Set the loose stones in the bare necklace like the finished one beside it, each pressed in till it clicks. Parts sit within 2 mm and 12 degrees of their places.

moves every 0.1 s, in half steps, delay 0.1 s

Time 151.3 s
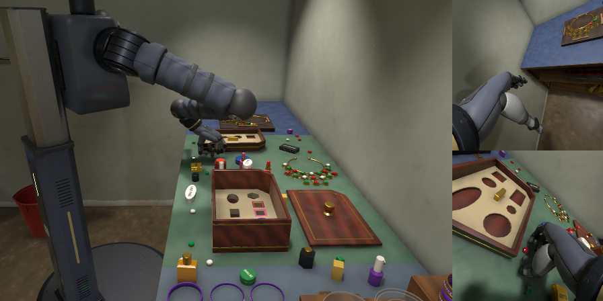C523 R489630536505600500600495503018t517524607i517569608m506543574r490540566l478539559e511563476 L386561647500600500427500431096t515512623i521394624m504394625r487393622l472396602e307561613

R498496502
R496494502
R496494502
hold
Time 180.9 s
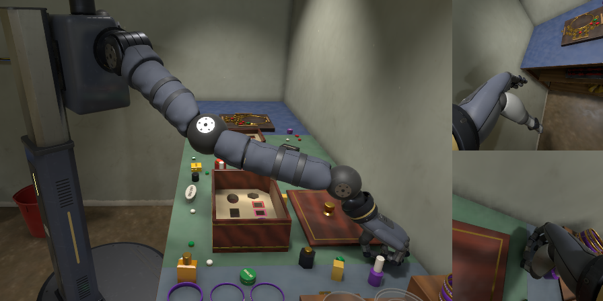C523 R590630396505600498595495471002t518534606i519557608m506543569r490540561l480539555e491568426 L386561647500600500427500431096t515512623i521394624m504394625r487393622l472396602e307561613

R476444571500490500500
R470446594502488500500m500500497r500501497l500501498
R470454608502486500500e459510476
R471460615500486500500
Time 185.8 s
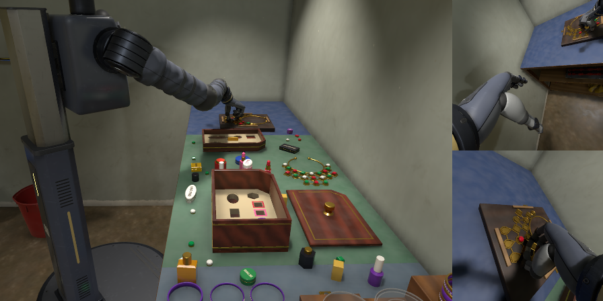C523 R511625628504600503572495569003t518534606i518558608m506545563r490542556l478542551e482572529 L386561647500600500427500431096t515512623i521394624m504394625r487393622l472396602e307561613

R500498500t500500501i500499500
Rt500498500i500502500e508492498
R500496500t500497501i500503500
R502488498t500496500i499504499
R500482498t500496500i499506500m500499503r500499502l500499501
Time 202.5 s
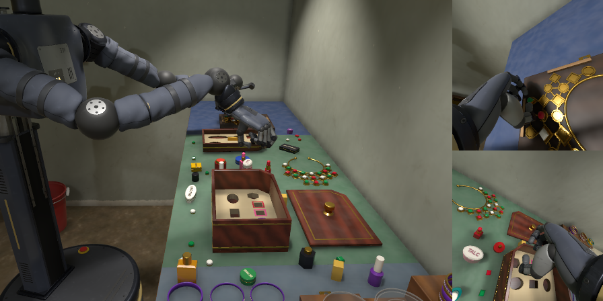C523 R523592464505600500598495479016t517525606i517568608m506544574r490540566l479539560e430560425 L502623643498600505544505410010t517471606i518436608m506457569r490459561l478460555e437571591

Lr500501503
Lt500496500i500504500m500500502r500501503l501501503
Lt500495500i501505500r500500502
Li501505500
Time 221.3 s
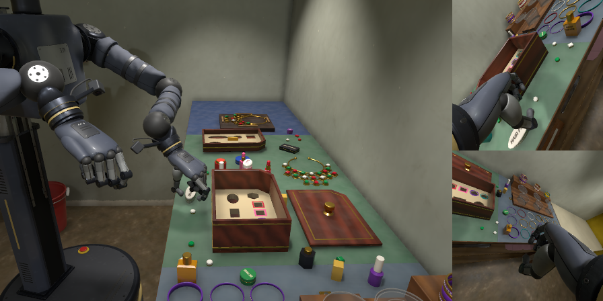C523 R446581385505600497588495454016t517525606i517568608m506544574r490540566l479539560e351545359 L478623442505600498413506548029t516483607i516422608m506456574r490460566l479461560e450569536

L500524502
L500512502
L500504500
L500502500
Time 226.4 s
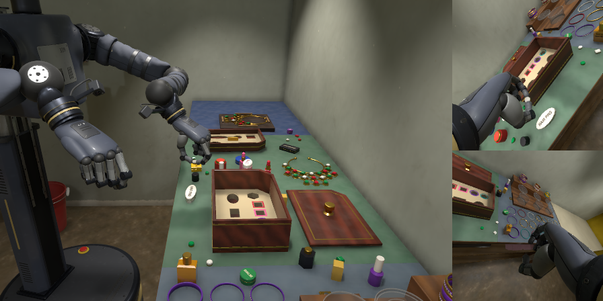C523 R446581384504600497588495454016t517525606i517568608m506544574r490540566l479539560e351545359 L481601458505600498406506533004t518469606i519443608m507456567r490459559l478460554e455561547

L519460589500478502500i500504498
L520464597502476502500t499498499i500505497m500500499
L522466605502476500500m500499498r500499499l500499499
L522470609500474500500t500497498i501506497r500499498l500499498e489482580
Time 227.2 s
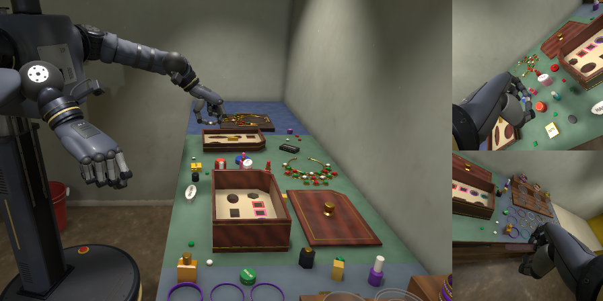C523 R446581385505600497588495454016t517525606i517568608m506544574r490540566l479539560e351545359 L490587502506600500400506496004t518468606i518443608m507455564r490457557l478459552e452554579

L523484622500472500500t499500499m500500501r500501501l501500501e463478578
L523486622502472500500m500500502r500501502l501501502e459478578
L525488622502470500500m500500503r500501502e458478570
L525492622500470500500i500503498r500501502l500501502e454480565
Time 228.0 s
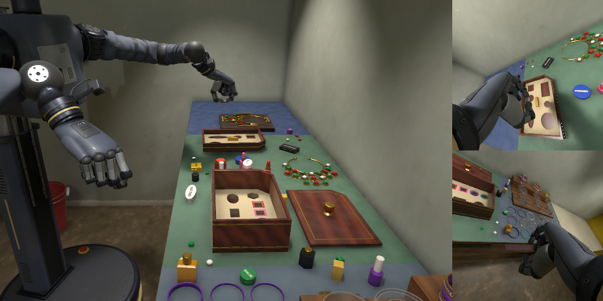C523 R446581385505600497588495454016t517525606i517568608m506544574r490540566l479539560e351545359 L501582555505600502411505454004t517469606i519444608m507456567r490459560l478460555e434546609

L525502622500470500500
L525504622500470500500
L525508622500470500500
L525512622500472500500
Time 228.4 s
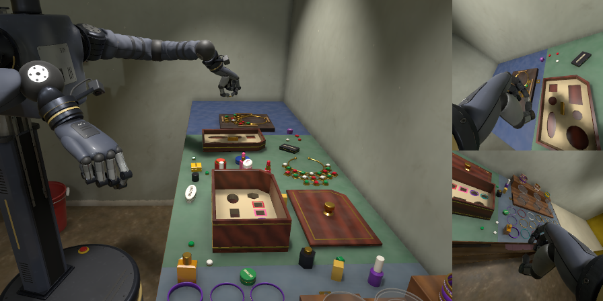C523 R446581385505600497588495454016t517525606i517568608m506544574r490540566l479539560e351545359 L506583581504600503423505436004t517469606i519444608m507456567r490459560l478460555e425543617

L525518622502472500500e477488517
L525522620502470498500
L525528618500470498500m500500501
L523538616500472500500t500498499i501504498
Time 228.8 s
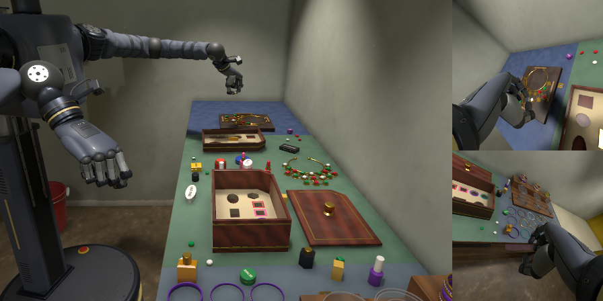C523 R446581385505600497588495454016t517525606i517568608m506544574r490540566l479539560e351545359 L511587607503600504439505421004t517469606i519444608m507456567r490459560l478460555e421541620

L522550609500474500500m500500499r500499499l501499499
L520564599502476498500t500497499i501505498m500500498r500499498l501499498
L517586579502480498500t500497498m500500497
L515600559502484498500i501506497m500500497r500499498l500499498
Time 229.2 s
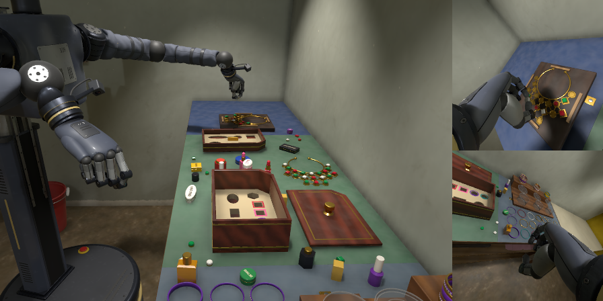C523 R446581385505600497588495454016t517525606i517568608m506544574r490540566l479539560e351545359 L516599630502600504455505411004t517468606i519443608m507456566r490458559l479459553e422544619

L508600533i501506497m500499498r500499498e521532477
L503586512
L502564502500500500500
L500544498t500498498i501505497
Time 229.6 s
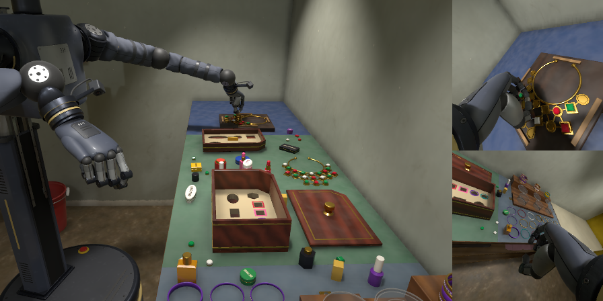C523 R446581385505600497588495454016t517525606i517568608m506544574r490540566l479539560e351545359 L517619636502600505460505409004t517468606i519443609m507455563r490457557l478458552e426550614

L500526498t500500499i501504498m500501501
L500518498m500501502r500501502l501501502
L500510500m500501503
L500506500i500503498r500501503l500501502
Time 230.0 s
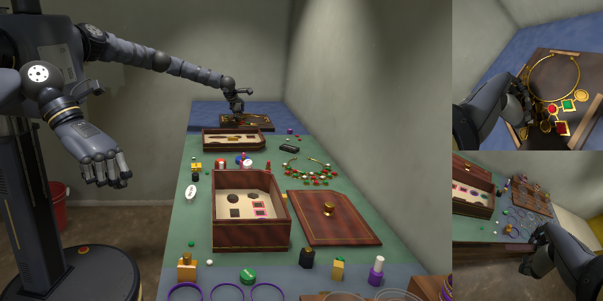C523 R446581385505600497588495454016t517525606i517568608m506544574r490540566l479539560e351545359 L517624636502600505460505409004t517469606i519444608m507456565r490458558l479459553e428553612

hold
L500502498
hold
Lm500500501l501500501
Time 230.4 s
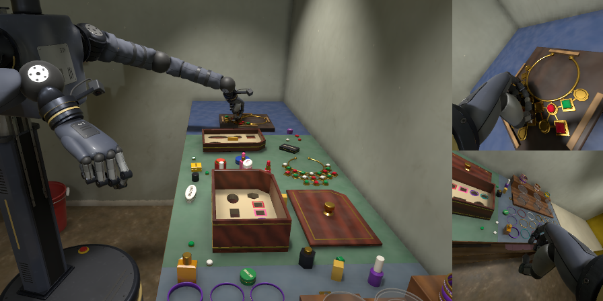C523 R446581385505600497588495454016t517525606i517568608m506544574r490540566l479539560e351545359 L517625636502600505460505409004t517469606i519444608m507456567r490458560l478460554e428554612

Li500502499
L500498500i500501500l500500499
Lt500501500i500499500m500500499l499500499
L500496500t500503501i500498500
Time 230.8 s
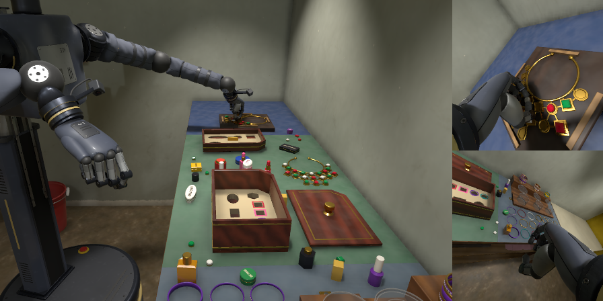C523 R446581385505600497588495454016t517525606i517568608m506544574r490540566l479539560e351545359 L517625636502600505460505409004t517469606i518443609m507456567r490458560l478460554e428554612

L500496500t500504500i500497499
L498492502t500504500i500496500
L498490502t500501500i499494500m500500503r500500502l501500502
L498492500t500498500m500500505
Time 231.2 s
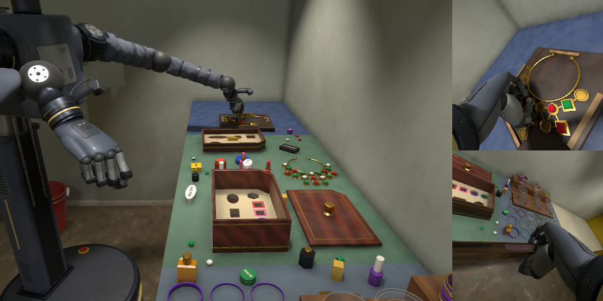C523 R446581385505600497588495454016t517525606i517568608m506544574r490540566l479539560e351545359 L517624636502600505460505409011t517473606i518439608m507456566r490458560l478460554e428554612

Lm500500506r500500503
L500498500l500500502
Lm499500503r500500502
Lr500500502l500500502
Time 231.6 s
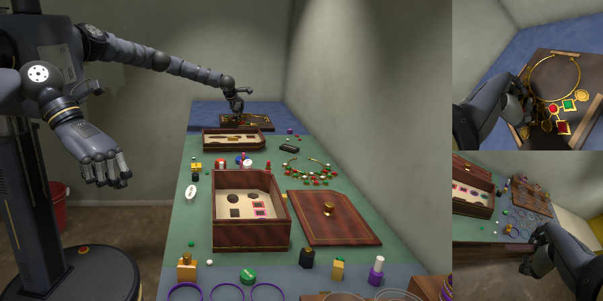C523 R446581385505600497588495454016t517525606i517568608m506544574r490540566l479539560e351545359 L517623636502600505460505409010t517471606i517435608m507456573r490458563l478460556e427553612

hold
Lt501495500i501506499r500501502l501501502
L500500500500498500500l501501502
Lt500496500
Li501505500
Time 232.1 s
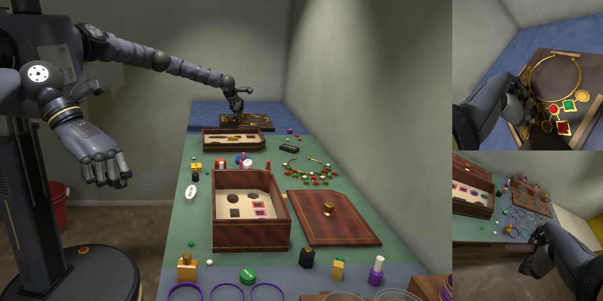C523 R446581385505600497588495454016t517525606i517568608m506544574r490540566l479539560e351545359 L517623636502600505460505408004t518467606i518440608m506457574r490459566l479461559e427553612

hold
L500502500t500498500i500505500
Lt500497500i500505500
Lt500497500i500505500
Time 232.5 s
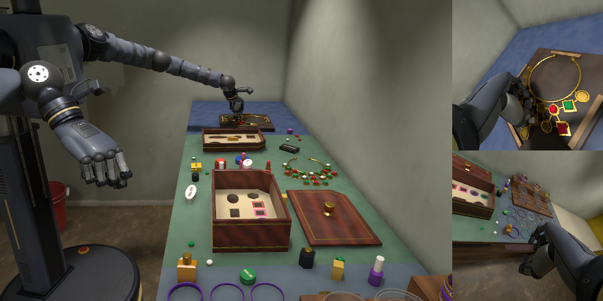C523 R446581385505600497588495454016t517525606i517568608m506544574r490540566l479539560e351545359 L517623636502600505460505408000t517465606i519445608m506457574r490459566l479461560e428553612

L500504500t500497500
L500510500t500497500
L500514500t500496500
L498516500t500496500
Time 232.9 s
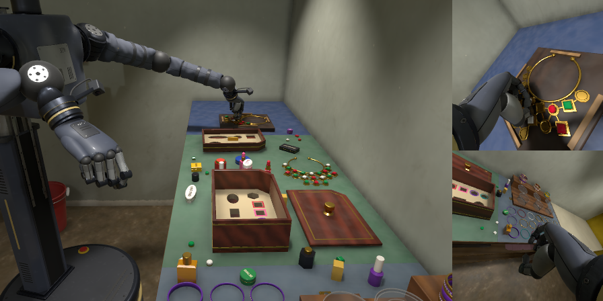C523 R446581384505600497588495454016t517525606i517568608m506544574r490540566l479539560e351545359 L517624636502600505460505408000t517461606i519449608m506457574r490459566l479461560e428554612

L498520502
L500524502t501500500i500502500
L498526502t501496497i501506497m500500498r500500498l500500498
Lt502491495i502510494m500500497r500500497
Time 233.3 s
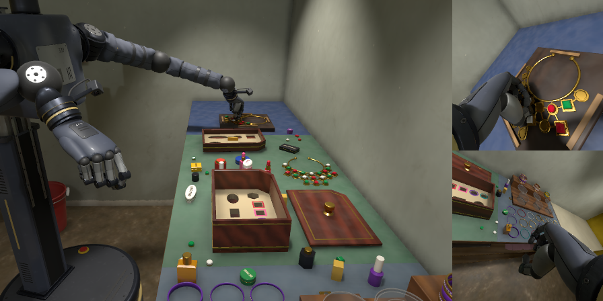C523 R446581384505600497588495454016t517525606i517568608m506544574r490540566l479539560e351545359 L517624636503600505461506408000t517460605i519448607m506457574r490459566l479461560e428554611

Lt502490495i502510494m500500497l501500497
Li502509496m500500497r500500497
Lm500500497r500500497l501499497
L504504502500500500500m500500497
Lm500500497r500500497l500500498
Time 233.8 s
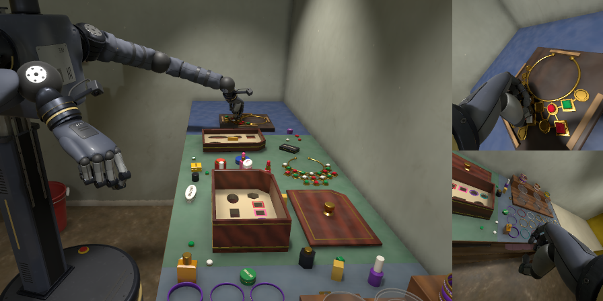C523 R446581384505600497588495454016t517525606i517568608m506544574r490540566l479539560e351545359 L517625636503600505461506408000t517460604i520449605m506456569r490460562l479461556e428554611

L502506502i502509495m500500497l500500498
Lm500500497r500500497l500500498
Lm500500497l500499498
L500500500500500500500m500499498r499499498
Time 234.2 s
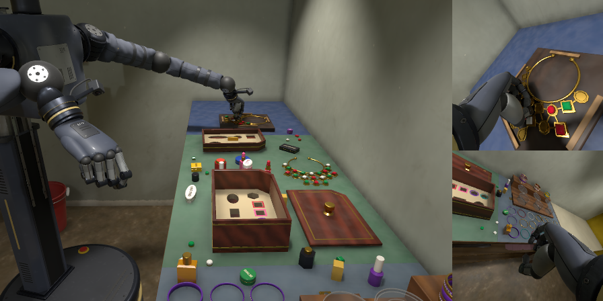C523 R446581384505600497588495454016t517525606i517568608m506544574r490540566l479539560e351545359 L517624636504600504461506408000t517460605i520450606m506456565r491460559l479460553e428554612

Lm500499498l500499499
hold
Lr500499499l500499499
hold
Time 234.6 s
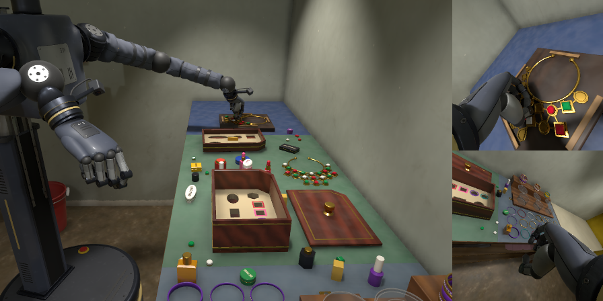C523 R446581385505600497588495454016t517525606i517568608m506544574r490540566l479539560e351545359 L518624636504600504461506408000t517460605i520450606m506455563r490459557l478459551e428554612

Lt502492495i502506495
Lt500500498i500497499m500501504r500501502l501501502
Lt500512500i499485501r500501506l501502506
Lt499517502i498480502m500501509r500501505
Lt500513502i498483502m500500505
L500500500t500507501i499492501m500500506r500500502l500500502
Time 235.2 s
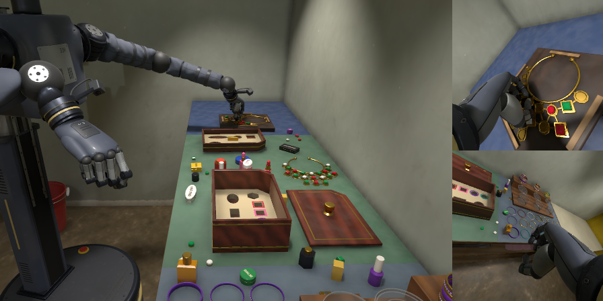C523 R446581385505600497588495454016t517525606i517568608m506544574r490540566l479539560e351545359 L517624636504600504461506408008t517470605i518437607m506457568r490459561l479460556e428554612

Lm500500504r500500502
Lm500500503r500500502l500500502
Li500501500r500500502
Lr500500502
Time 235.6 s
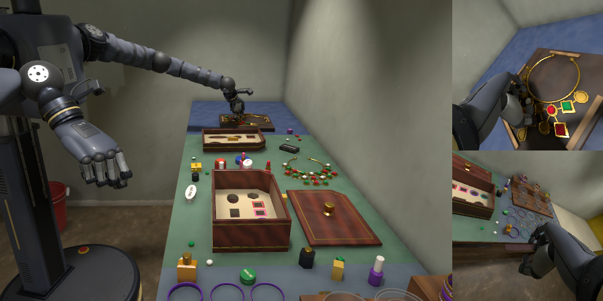C523 R446581385505600497588495454016t517525606i517568608m506544574r490540566l479539560e351545359 L518624636504600504461506408019t517477606i517429608m506457574r490460565l479460559e428554612

L500496500r500500502l500501501
L496490500502500502500t500499500
L494478500
L496464500
L498446496500502502500
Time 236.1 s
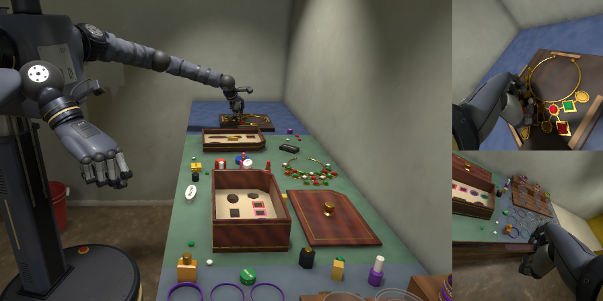C523 R446581385504600497588495454016t517525606i517568608m506544574r490540566l479539560e351545359 L517621636503600505461506408018t517476606i517430608m506457574r490460566l478461560e427553613

L499424482500506502500
L496414460500510500500
L492420427498518500500
L488438401498524500500
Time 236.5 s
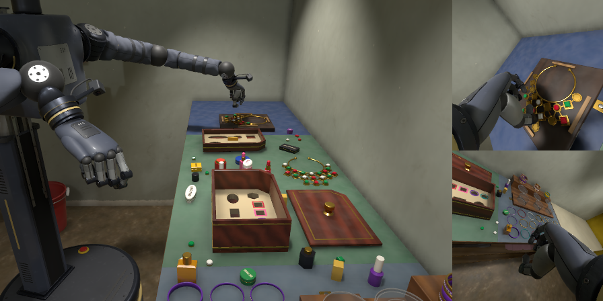C523 R446581385504600497588495454016t517525606i517568608m506544574r490540566l479539560e351545359 L516605630503600505456506411018t517476606i517430608m506457574r490460566l478461560e424548616

L487456385500528500500
L487472379500530500500e500492502
L487482375500532502500e506498496
L485488373498532502500e513504491
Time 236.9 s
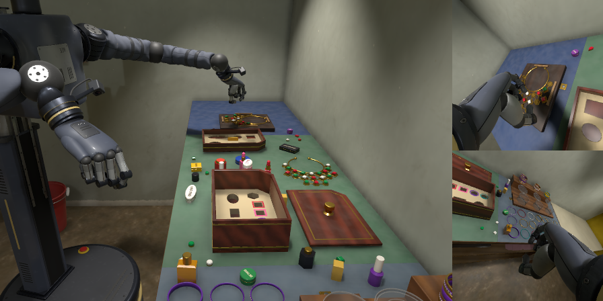C523 R446581385504600497588495454016t517525606i517568608m506544574r490540566l479539560e351545359 L513597606504600505438506422018t517476606i517430608m506457574r490460566l478461560e422545619

L485494373498532502500e519508485
L487498375500532500500e525512479
L487500375500532500500e530516474
L485502375500532500500e532518470
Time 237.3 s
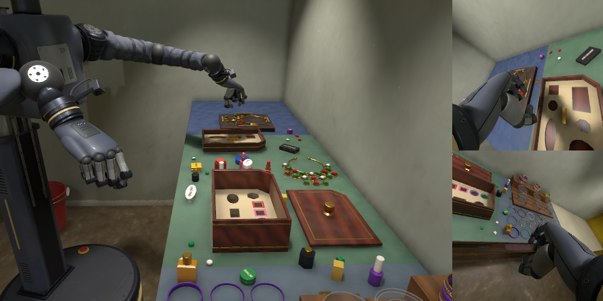C523 R446581385505600497588495454016t517525606i517568608m506544574r490540566l479539560e351545359 L511595579505600504421506439018t517476606i517430608m506457574r490460566l478461560e426546616

L485506375498532500500e536522462
L485508375498532502500e539522458
L487508375500532502500e541522452
L487510375500530500500e541524446
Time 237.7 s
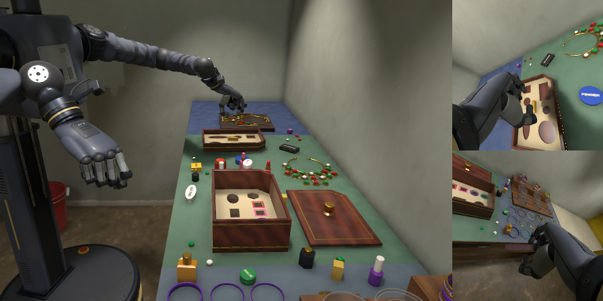C523 R446581385504600497588495454016t517525606i517568608m506544574r490540566l479539560e351545359 L507596552505600502409505459018t517476606i517430608m506457574r490460566l478461560e433551608

L485514377500530500500e539524442
L485516379500532500500e538522440
L487518383498530500500e536520438
L489518387498528500500
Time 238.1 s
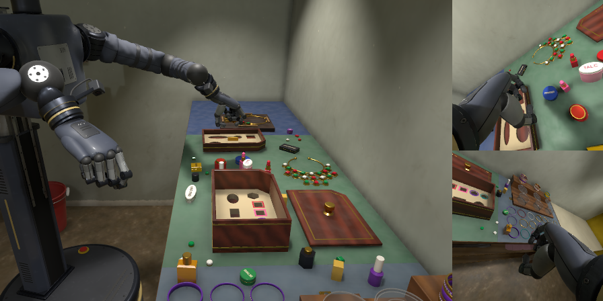C523 R446581385504600497588495454016t517525606i517568608m506544574r490540566l479539560e351545359 L505599526505600502402506481018t517476606i517430608m506457574r490460566l478461560e442555596

L488520395500526500500
L490522401500526500500
L489524407498524500500
L489524413498522500500e515514445
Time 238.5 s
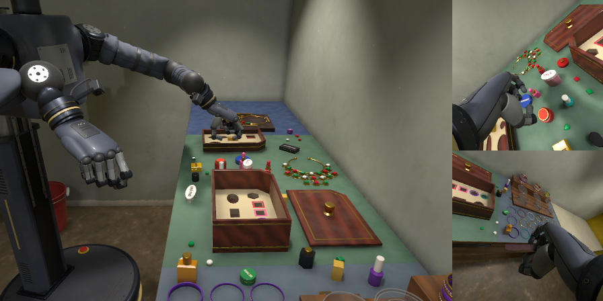C523 R446581384505600497588495454016t517525606i517568608m506544574r490540566l479539560e351545359 L502604504505600500400505500018t517476606i517430608m506457574r490460566l478461560e448560582

L491526419500520500500e513510447
L492528425500518498500e511512449
L492532433498516498500e507514454
L493534442498516500500
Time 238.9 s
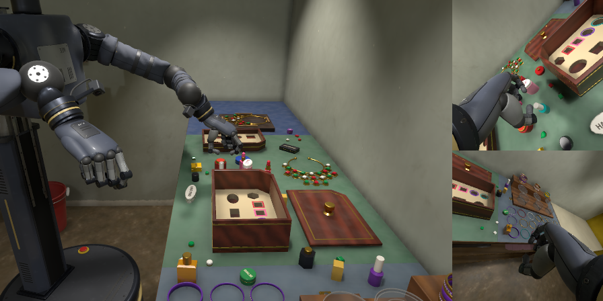C523 R446581385504600497588495454016t517525606i517568608m506544574r490540566l479539560e351545359 L500610487506600500401506514018t517476606i517430608m506457574r490460566l478461560e451563570

L495536452500514500500
L494538460500510500500
L496540470500508500500
L497540478
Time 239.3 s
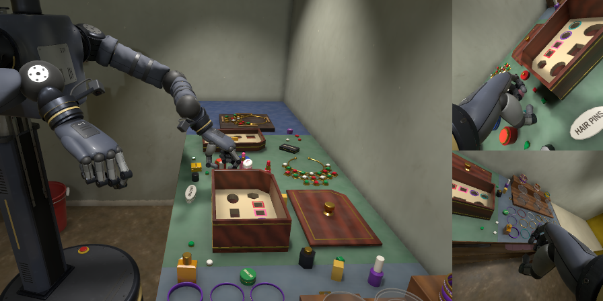C523 R446581385505600497588495454016t517525606i517568608m506544574r490540566l479539560e351545359 L499618476505600499403505523018t517476606i517430608m506457574r490460566l478461560e451566562

L499538488500502500500
L498534494498502500500
L498530498
L500524500
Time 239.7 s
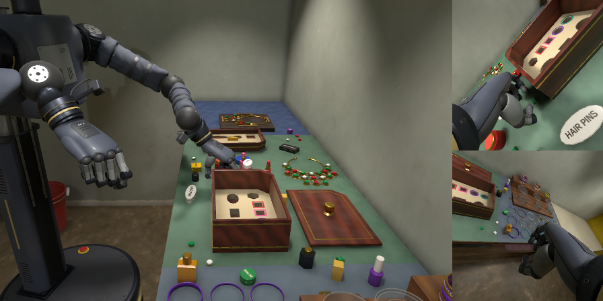C523 R446581384505600497588495454016t517525606i517568608m506544574r490540566l479539560e351545359 L499626474505600499403505525018t517476606i517430608m506457574r490460566l478461560e450570559

L500516500
L500512500
hold
L500502500
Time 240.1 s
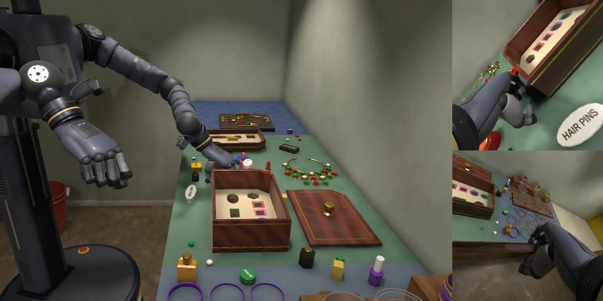C523 R446581384505600497588495454016t517525606i517568608m506544574r490540566l479539560e351545359 L499629474505600498403505525018t517476606i517430608m506457574r490460566l478461560e449572558

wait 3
L500510500
L500518500502502500500
L500518500
L502510500
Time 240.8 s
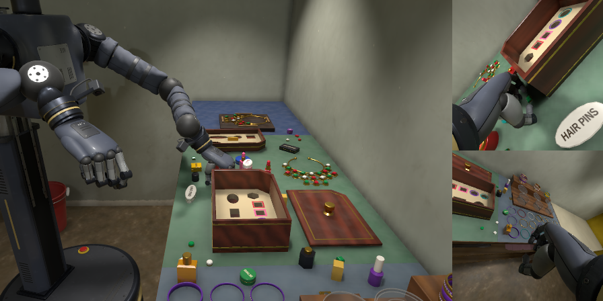C523 R446581385505600497588495454016t517525606i517568608m506544574r490540566l479539560e351545359 L499631474505600499404505526018t517476606i517430608m506457574r490460566l478461560e448573558

L500506500
hold
hold
Li500501500
Lt500497501i500505500
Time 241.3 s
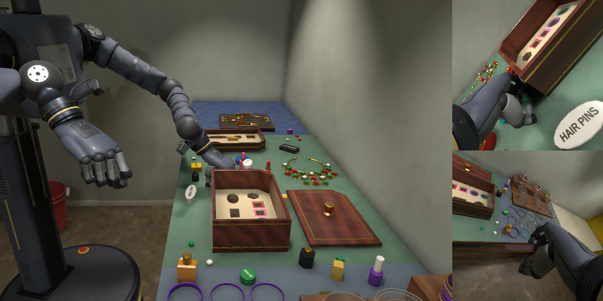C523 R446581385505600497588495454016t517525606i517568608m506544574r490540566l479539560e351545359 L499632474505600499404505526017t517475606i517430608m506457574r490460566l478461560e448573557

L500504502t500496501i500505500
L500506502i500505500
Lt501497500i501505500
Li501505500
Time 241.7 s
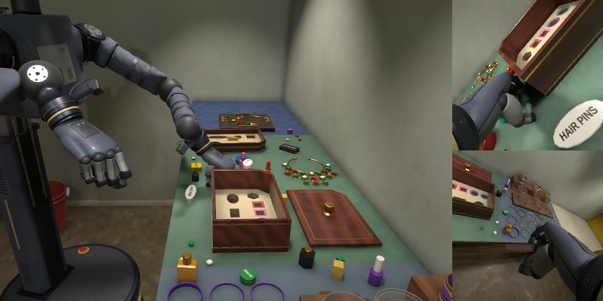C523 R446581385505600497588495454016t517525606i517568608m506544574r490540566l479539560e351545359 L499632474505600499404505526012t517473606i517435608m506457574r490460566l478461560e448573557

Lt501498500i501506499
Lt500497501i500505500
Lt500496501i500505500
Li500505500
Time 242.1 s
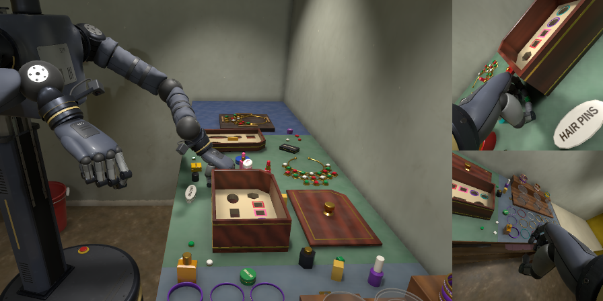C523 R446581385505600497588495454016t517525606i517568608m506544574r490540566l479539560e351545359 L499632474505600499404505526006t517470606i518442608m506457574r490460566l478461560e448573557

Li500501500
Lt501499499i501502498m500500499r500500499
Lt501496498i501504497m500500497r500500497l501500497
Lt501497498
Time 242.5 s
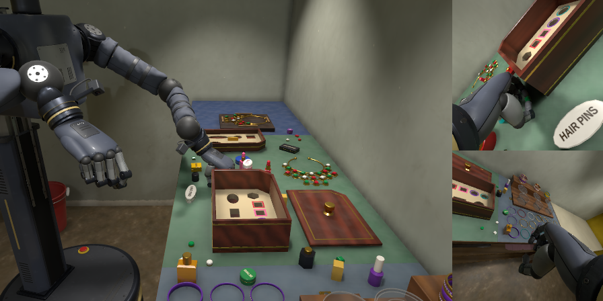C523 R446581385505600497588495454016t517525606i517568608m506544574r490540566l479539560e351545359 L499632474505600499404505526003t517468606i519443608m506457574r490460566l478461559e448573557

Lt500497499i500505498m500500497r500500497
L502494500m500500497r500500497l501499497e504492502
L502482500i501505498m500500497r500500497e508486504
L502466500m500500497r500500497l500500498e510482507
